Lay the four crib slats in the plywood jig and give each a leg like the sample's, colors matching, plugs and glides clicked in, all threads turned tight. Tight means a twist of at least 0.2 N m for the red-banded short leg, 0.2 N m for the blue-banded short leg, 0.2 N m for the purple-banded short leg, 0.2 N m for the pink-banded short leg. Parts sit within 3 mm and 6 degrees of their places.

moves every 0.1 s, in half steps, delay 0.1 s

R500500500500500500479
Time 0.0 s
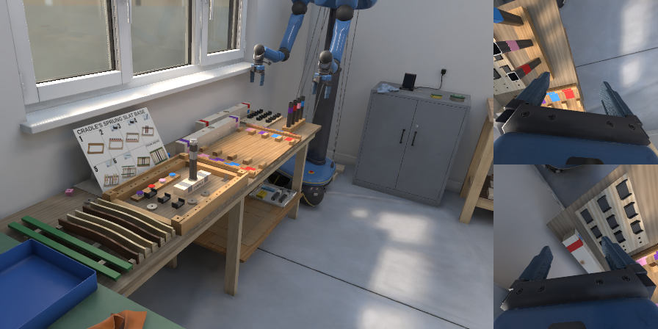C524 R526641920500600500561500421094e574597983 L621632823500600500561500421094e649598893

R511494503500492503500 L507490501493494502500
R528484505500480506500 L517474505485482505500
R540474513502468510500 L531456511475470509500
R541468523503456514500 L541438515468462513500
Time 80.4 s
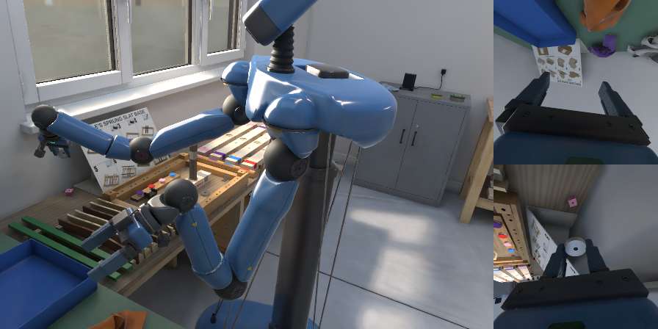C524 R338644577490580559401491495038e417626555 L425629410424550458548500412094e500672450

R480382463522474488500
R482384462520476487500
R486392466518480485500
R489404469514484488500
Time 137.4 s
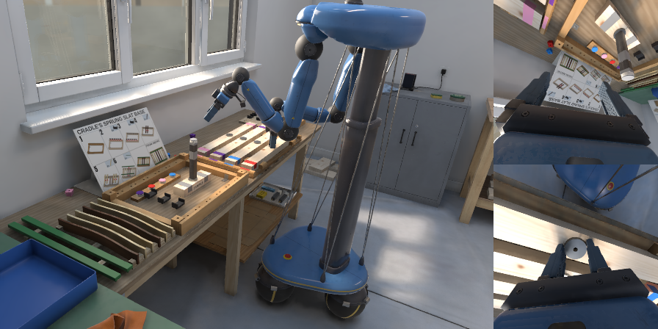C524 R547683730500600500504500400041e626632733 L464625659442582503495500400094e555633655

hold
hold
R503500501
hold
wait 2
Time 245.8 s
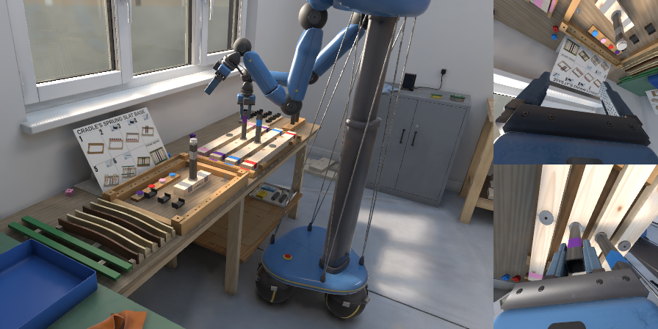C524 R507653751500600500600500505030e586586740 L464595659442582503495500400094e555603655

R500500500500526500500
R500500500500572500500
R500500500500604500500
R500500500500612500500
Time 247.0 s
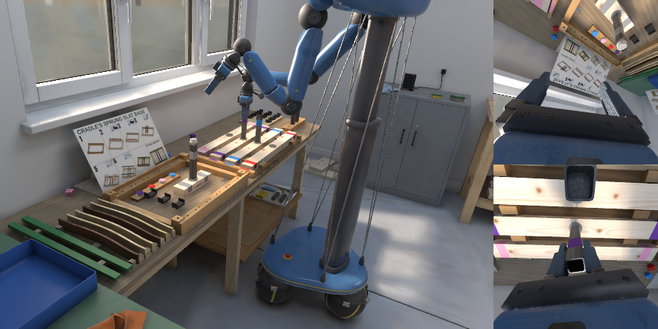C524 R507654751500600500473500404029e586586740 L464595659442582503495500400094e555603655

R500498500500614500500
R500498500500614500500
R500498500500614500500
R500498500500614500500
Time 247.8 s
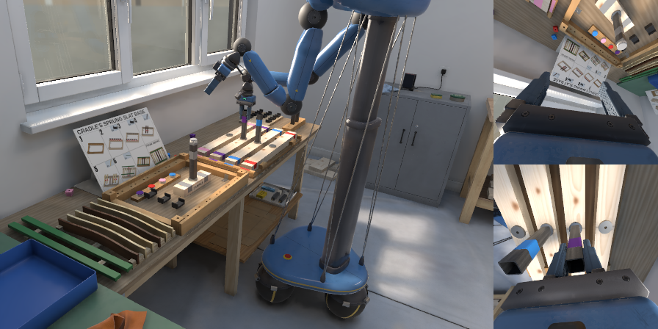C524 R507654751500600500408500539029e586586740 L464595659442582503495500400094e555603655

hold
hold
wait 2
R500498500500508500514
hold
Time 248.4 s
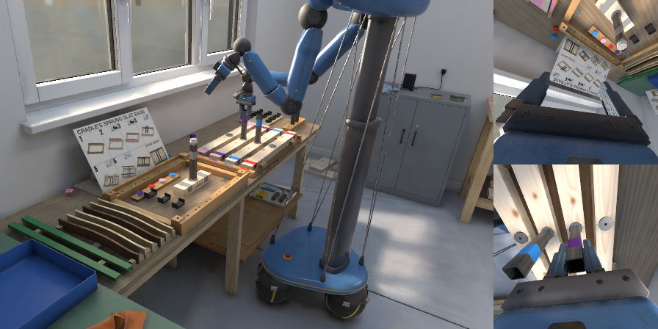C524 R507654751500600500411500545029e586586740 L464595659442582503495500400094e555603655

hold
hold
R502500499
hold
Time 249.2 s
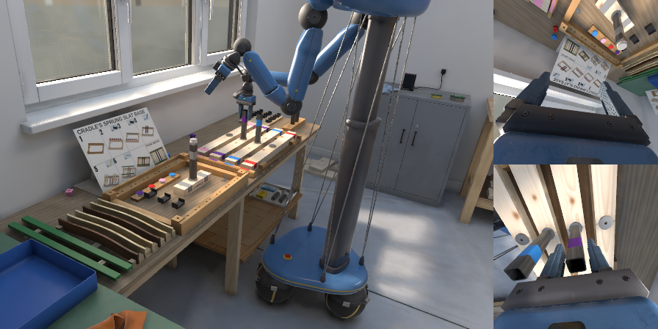C524 R507653751500600500412500548043e586586740 L464595659442582503495500400094e555603655

R500442500
R504442502500500500503
R516448519
R531462537
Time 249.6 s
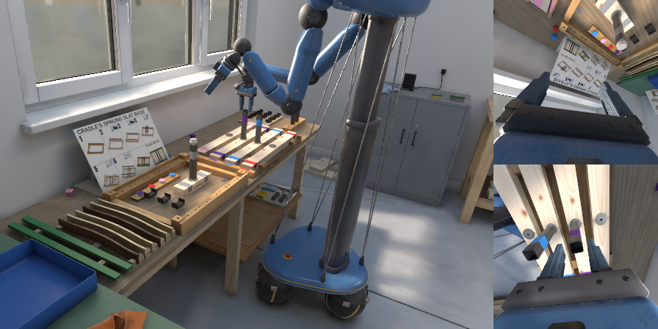C524 R508640752499600500412499548043e587586740 L464595659442582503495500400094e555603655

R552474564
R570482586
R580488595
R582494595
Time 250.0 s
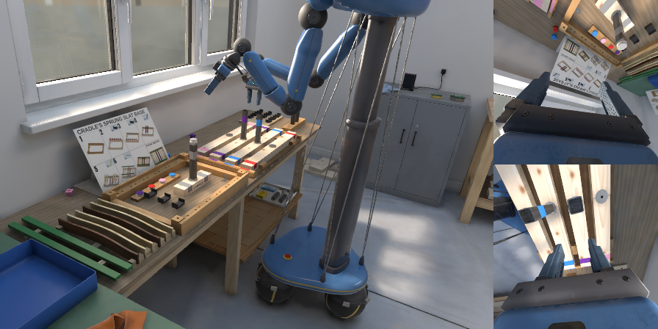C524 R520635767499600500412499548046e595591745 L464595659442582503495500400094e555603655

R581498594
R580500595
R580500595
R581500596
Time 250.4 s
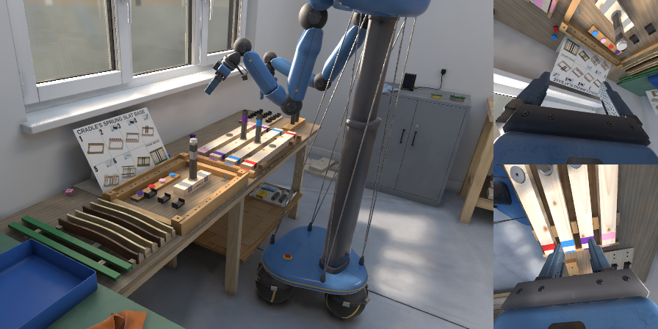C524 R538634788499600500412499548046e605595750 L464595659442582503495500400094e555603655

R581500596
R582500595
R582500595502498499500
R581502596
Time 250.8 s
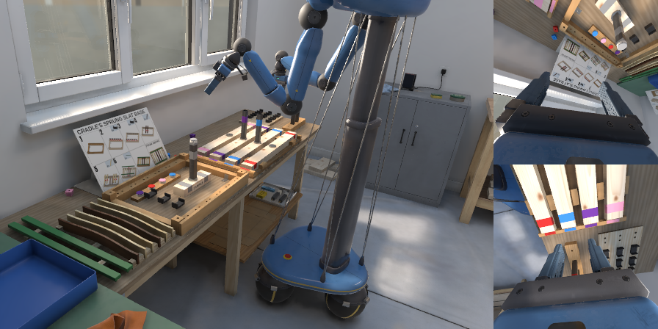C524 R556634810499600500412499548046e613596756 L464595659442582503495500400094e555603655

R580502595
R580502595
R580506595
R576510592
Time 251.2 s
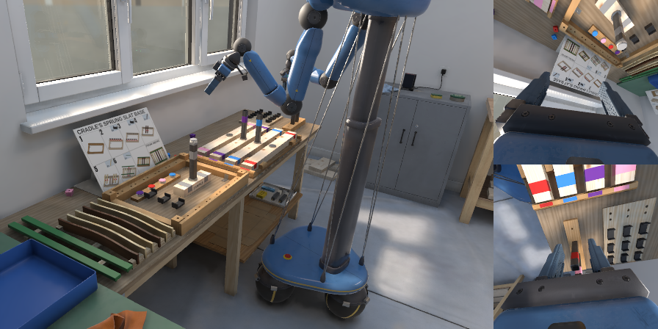C524 R574635831499600500412499547046e617595764 L464595659442582503495500400094e555603655

R564520576
R549526559
R528530535
R510530513
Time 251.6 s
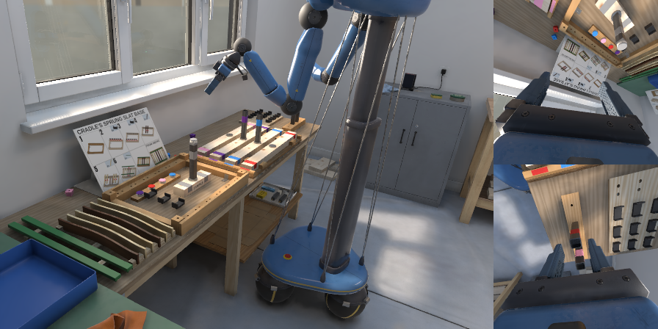C524 R587640846500600500412499547046e620592773 L464595659442582503495500400094e555603655

R501518502
R499504498500500500500
hold
hold
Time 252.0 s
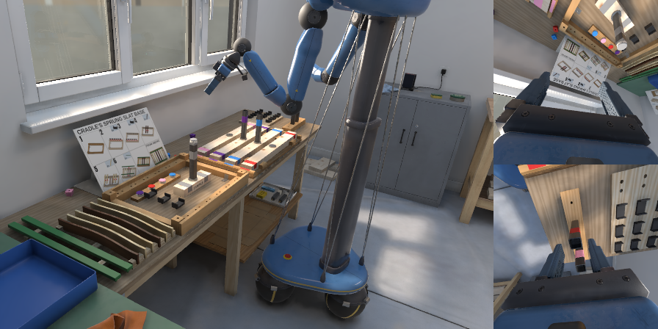C524 R588643847500600500412500547046e621591774 L464595659442582503495500400094e555603655

hold
hold
hold
R502514499
R502530499
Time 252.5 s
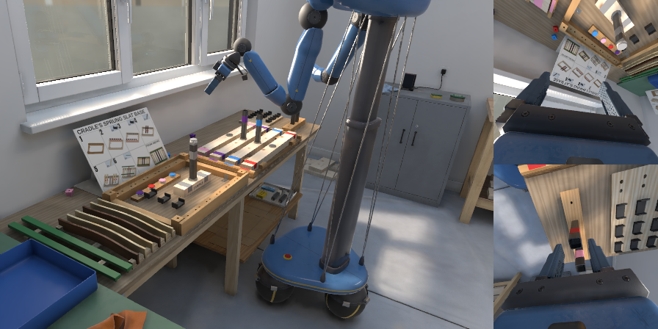C524 R588643847500600500412500547046e621591774 L464595659442582503495500400094e555603655

R499536498
R499538498
R500540500
R500538500
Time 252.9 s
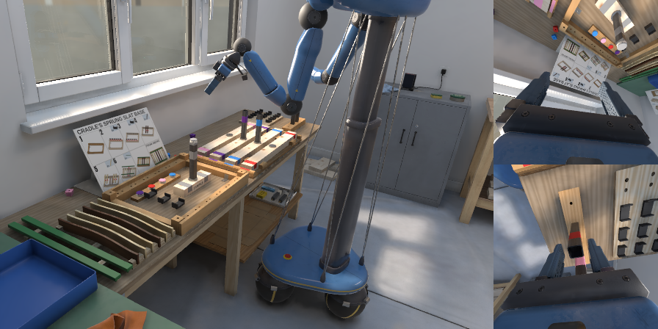C524 R588651847500600500412500547046e621592774 L464595659442582503495500400094e555603655

R500532500
R499526498
R500514500
R500504500
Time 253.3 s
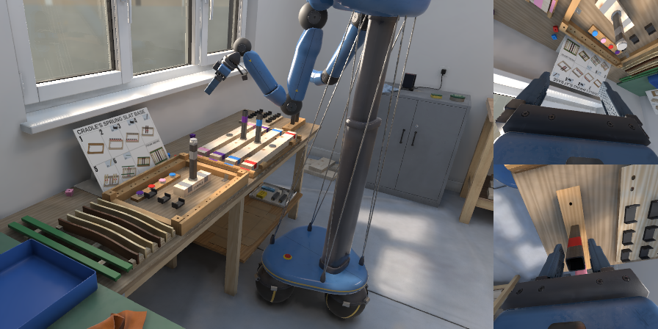C524 R588659847500600500412500547046e621591774 L464595659442582503495500400094e555603655

hold
R502500499500498500460
R502500499500498500460
R500500500500500500460
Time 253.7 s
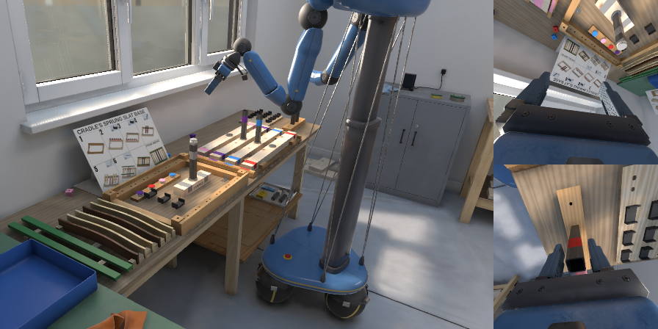C524 R588659847500600500411500547046e621591774 L464595659442582503495500400094e555603655

hold
R500498500
R500498500500500500466
hold
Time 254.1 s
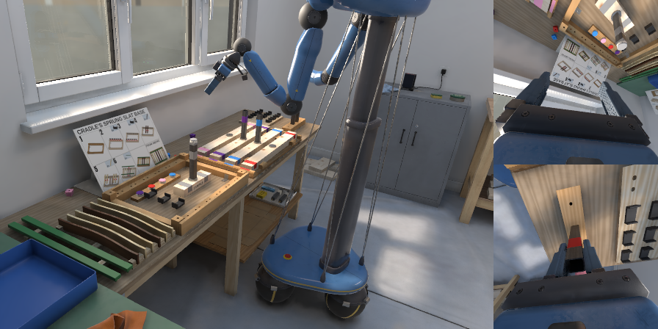C524 R588659847500600500412500547029e621591774 L464595659442582503495500400094e555603655

hold
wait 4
R502486499
R502474499
R500468500
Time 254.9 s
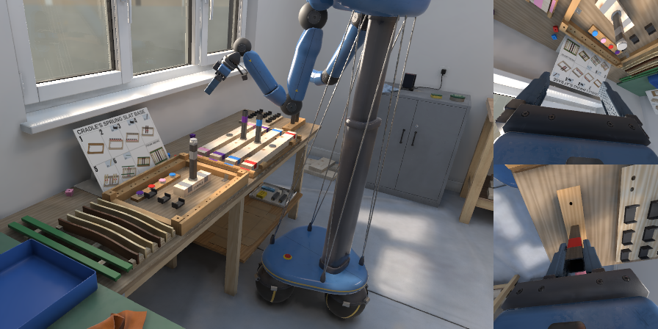C524 R588657847500600500412499547029e621592774 L464595659442582503495500400094e555603655

R498464497500498500500
R494464482500482500500
R489468467500462500500
R484474449500442500500
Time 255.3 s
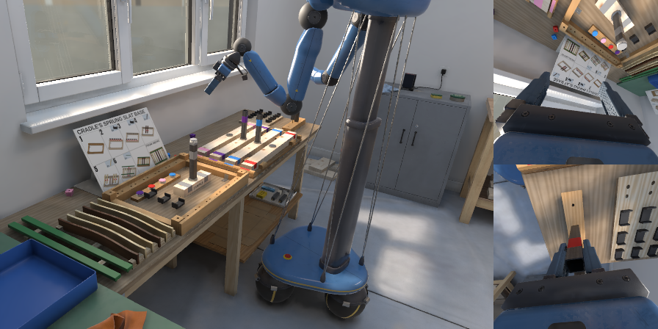C524 R587650844500600500407499538029e621592772 L464595659442582503495500400094e555603655

R478478436499426498500
R475484431499420498500
R475488431500418500500
R475490431498418501500
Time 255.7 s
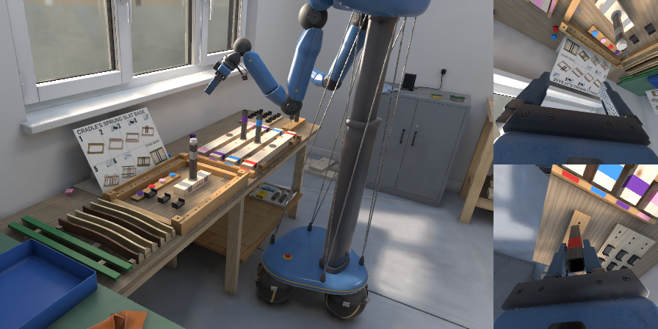C524 R583646832500600500400500490029e622597763 L464595659442582503495500400094e555603655

R475492431498418501500
R475492431500418500500
R477492430500418500500
R477492430500416500500
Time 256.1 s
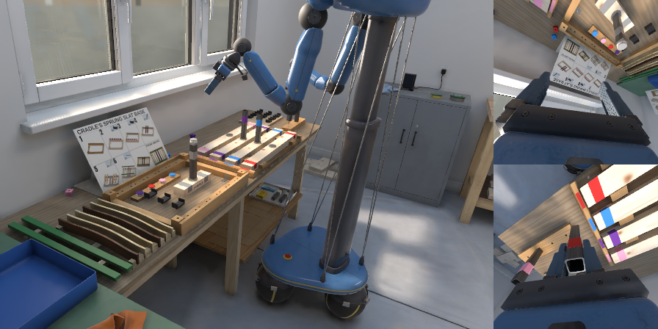C524 R576644815500600500431500427029e624600754 L464595659442582503495500400094e555603655

R475494431500418500500
R475494431500418500500
R478494432498418501500
R476494433498418501500
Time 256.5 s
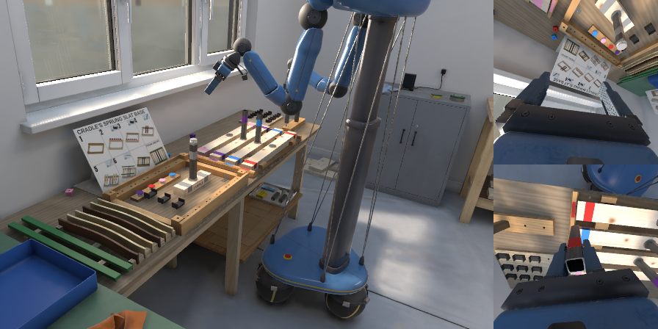C524 R571643800500600501488500401029e627602746 L464595659442582503495500400094e555603655

R475494431500418500500
R475494431500418500500
R477494430500418500500
R477494430500418500500
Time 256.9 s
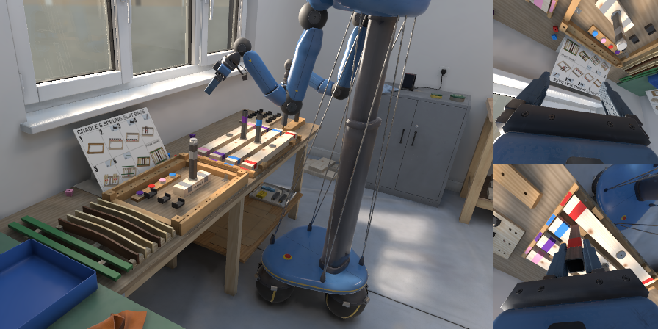C524 R566642786500600500542500409029e629603740 L464595659442582503495500400094e555603655

R478494432500418500500
R476494433498418501500
R475494431498418501500
R475494431500418500500
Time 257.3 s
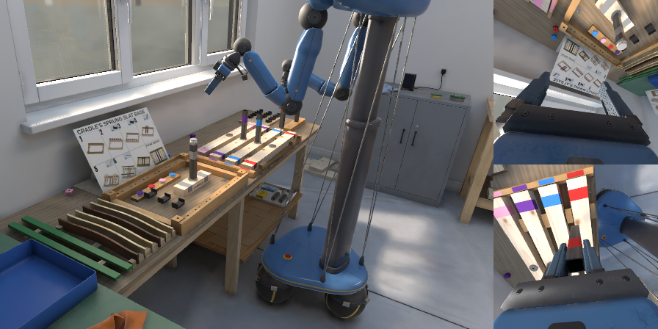C524 R560641769500600500591500460029e631603737 L464595659442582503495500400094e555603655

R476496433500418500500
R476496433500418500500
R475494431500418500500
R477494430500418500500
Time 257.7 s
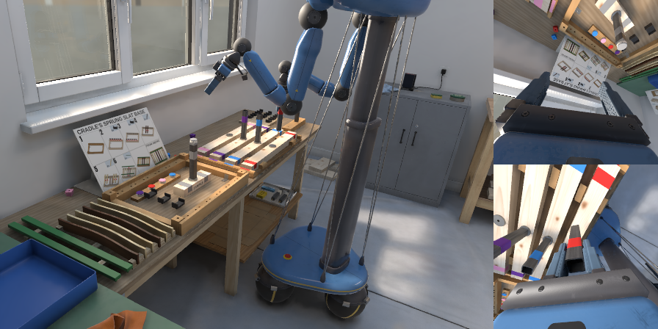C524 R555640753500600501598500522029e630603735 L464595659442582503495500400094e555603655

R478496432498418501500
R476500433498420501500
R477502434500422500500
R481508444500432500500
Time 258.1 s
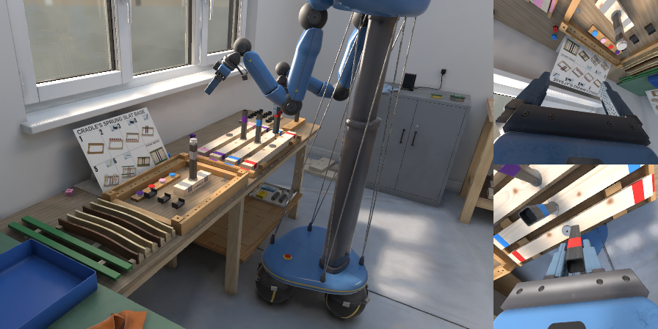C524 R550640738500600500566500575029e627603734 L464595659442582503495500400094e555603655

R484514458499448498500
R492522475499468498500
R497526488500486500500
R500518496
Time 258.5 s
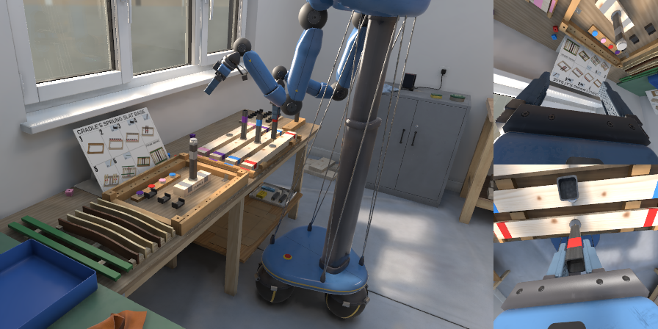C524 R547644730501600500537499593029e624602732 L464595659442582503495500400094e555603655

hold
hold
hold
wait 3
R501504502
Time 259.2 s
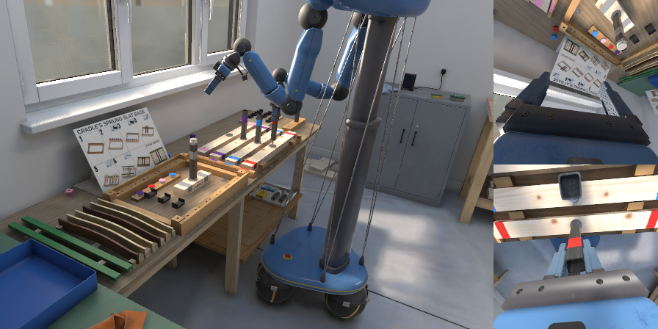C524 R547645730500600500537499593029e625602732 L464595659442582503495500400094e555603655

R501508502
R501512502
R501512502
R500512500
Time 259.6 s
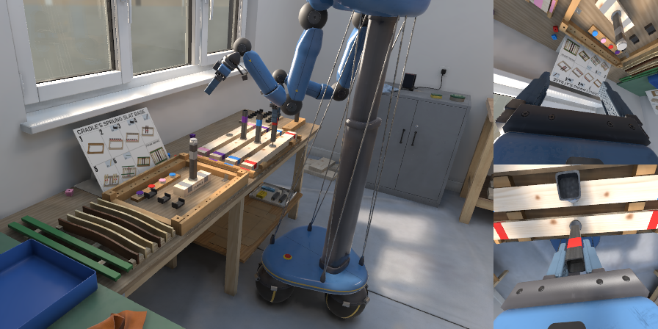C524 R547648730500600500537499593029e625602732 L464595659442582503495500400094e555603655

R500512500
R500512500
R500510500
R500506500
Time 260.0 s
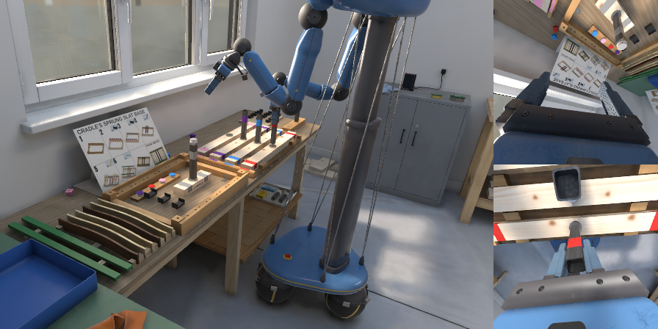C524 R547650730501600500537500593030e626602732 L464595659442582503495500400094e555603655

hold
hold
hold
R500504500500548500500
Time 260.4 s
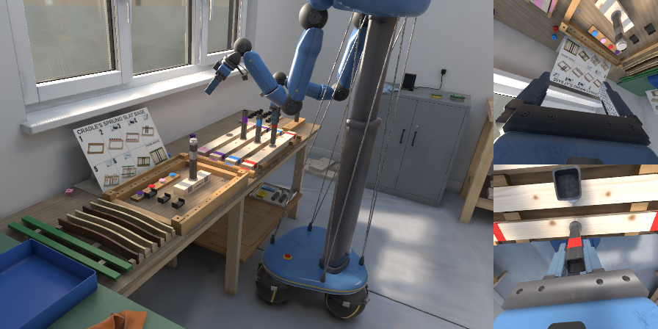C524 R547650730500600500537499593029e626602732 L464595659442582503495500400094e555603655

R500504500500596500500
R500506500500612500500
R500506500500616500500
R500506500500616500500
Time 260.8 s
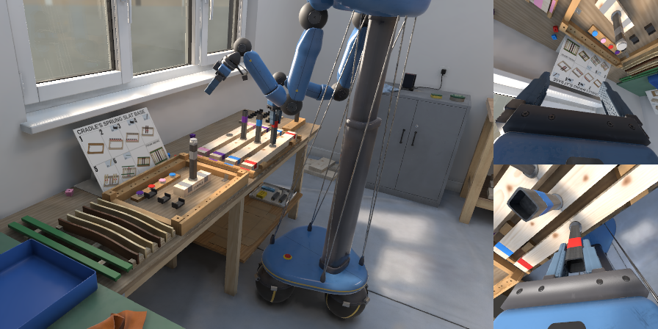C524 R547651730501600500581499559029e626602733 L464595659442582503495500400094e555603655

R500506500500616500500
R500506500500616500500
R501506502500616500500
R501506502500616500500
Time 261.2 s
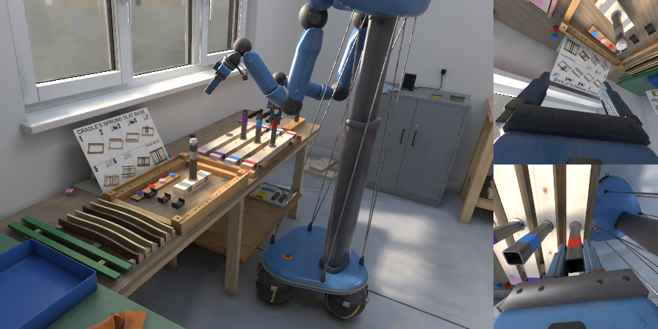C524 R547651730500600500594499465029e626602733 L464595659442582503495500400094e555603655

R501506502500616500500
R501506502500616500500
R501506502500616500500
R501506502500616500500
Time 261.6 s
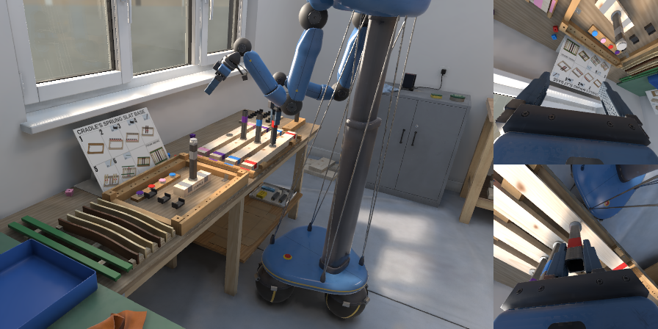C524 R547651730500600499543499410029e626602733 L464595659442582503495500400094e555603655

R501506502500616500500
R501506502500616500500
R501506502500616500500
R501506502500616500500
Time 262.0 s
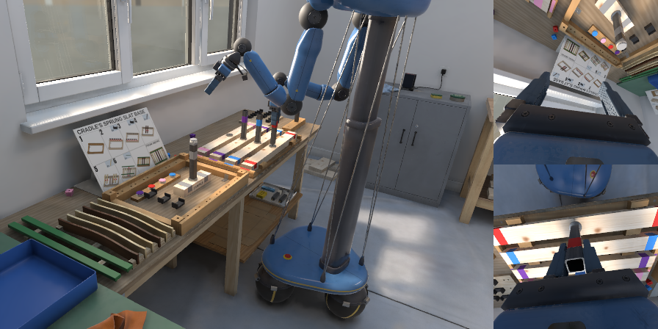C524 R547651730500600500448499414029e626602733 L464595659442582503495500400094e555603655

R501506502500614500500
R501506502500616500500
R501506502500616500500
R501506502500616500500
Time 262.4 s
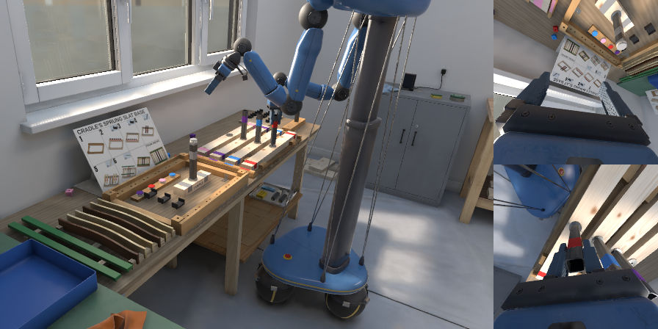C524 R547651730499600500401499485029e626602733 L464595659442582503495500400094e555603655

R503506501500616500500
R503506501500616500500
R501506502500616500500
R503506501500616500500
